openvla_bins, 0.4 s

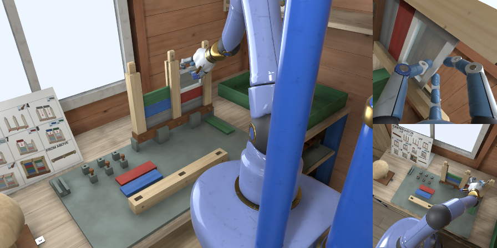R 15 -220 1241, -50 15 85, -39 -92 -6, 27, tips 0 -14 147, 21 14 147, -21 14 147. Base. Camera 1519, -3 -85 -53

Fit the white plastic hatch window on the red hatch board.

129 128 127 128 128 128 53 128 115 134 132 137 130 124 137 130 128 128 128
